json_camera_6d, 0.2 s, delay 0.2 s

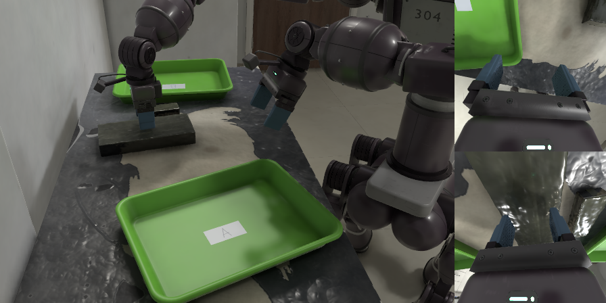R -213 -88 1083, 0 84 55, -29 -52 80, 64. L 86 -86 919, -44 81 39, -24 -52 82, 91. Camera 579, 0 -84 -54
{"right": {"position": [-0.213, -0.088, 1.083], "rotation": [-0.957, 0.160, -0.244, -0.291, -0.522, 0.802], "gripper": 0.064}, "left": {"position": [0.086, -0.086, 0.919], "rotation": [-0.866, -0.267, -0.422, -0.238, -0.523, 0.818], "gripper": 0.091}}

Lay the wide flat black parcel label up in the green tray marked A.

{"right": {"position": [-0.217, -0.082, 1.084], "rotation": [-0.961, 0.148, -0.235, -0.278, -0.526, 0.804], "gripper": 0.064}, "left": {"position": [0.084, -0.086, 0.923], "rotation": [-0.864, -0.277, -0.420, -0.229, -0.526, 0.819], "gripper": 0.091}}
